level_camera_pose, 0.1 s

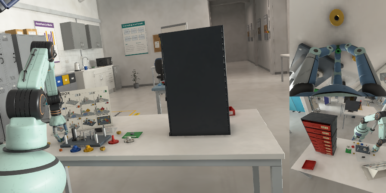R -562 451 1547, 0 100 0, 13 0 99, 10, tips 0 -12 146, 12 7 146, -11 6 146. Base. Camera 472, -2 16 99, 99 12 0
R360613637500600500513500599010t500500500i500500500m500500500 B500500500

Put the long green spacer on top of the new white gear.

R360608637500600500512500599000t500509495i486493492m513493492
